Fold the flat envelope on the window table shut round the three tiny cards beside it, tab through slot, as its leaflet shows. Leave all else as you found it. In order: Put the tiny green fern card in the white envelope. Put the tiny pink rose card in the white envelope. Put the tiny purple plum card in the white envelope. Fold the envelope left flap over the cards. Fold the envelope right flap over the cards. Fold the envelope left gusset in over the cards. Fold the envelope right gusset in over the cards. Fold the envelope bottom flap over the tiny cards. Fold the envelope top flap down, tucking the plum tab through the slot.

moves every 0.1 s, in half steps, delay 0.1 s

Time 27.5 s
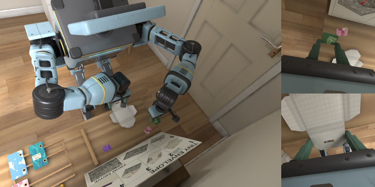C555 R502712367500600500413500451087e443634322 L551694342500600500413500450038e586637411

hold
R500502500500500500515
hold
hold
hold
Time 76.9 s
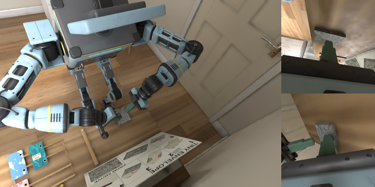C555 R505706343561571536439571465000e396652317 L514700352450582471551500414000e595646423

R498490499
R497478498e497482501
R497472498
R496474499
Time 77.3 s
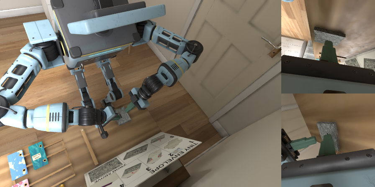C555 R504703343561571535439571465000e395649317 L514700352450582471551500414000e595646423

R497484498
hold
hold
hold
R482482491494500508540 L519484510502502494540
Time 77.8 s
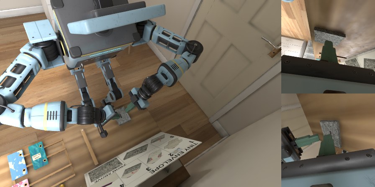C555 R504701343561571535439571465000e394649317 L514700352450582471551500414000e595646423

R464462481489500517540 L539468524506502487540e511464524
R459452478487500520540 L546462528509500487540e513460530
R458454477488500521540 L546464528509500487540e510466528
R459456475490500519528 L547464527509500487540e508470527
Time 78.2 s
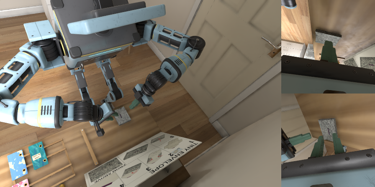C555 R497693339552580530431560460039e391640319 L522694356457587475550500414000e597639429

R462458477490500519500e492478504 L544466524508500488540e507472526
R476474486e496474507 L526478515504500493540
Re498482503 L508494506502500497528
R500498500499500502500 L500500500
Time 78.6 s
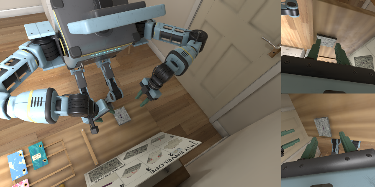C555 R490685335544586525425550457060e389635320 L529688361463590479550500414054e598635432

hold
hold
hold
hold
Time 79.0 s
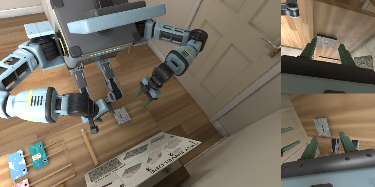C555 R490685335543587525425550457060e389635320 L529688361463591479550500414060e598635432

hold
hold
hold
hold
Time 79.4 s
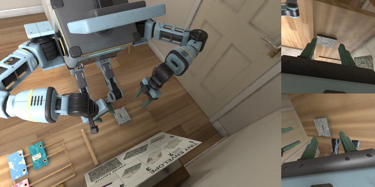C555 R490685335543587525425550457060e389635320 L529688361463591479550500414060e598634432

hold
hold
hold
hold
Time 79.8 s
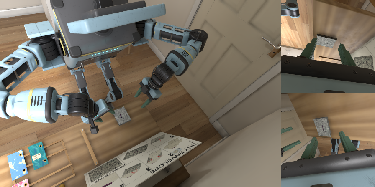C555 R490685335543587525425550457060e389635320 L529688361463591479550500414060e598634432

done
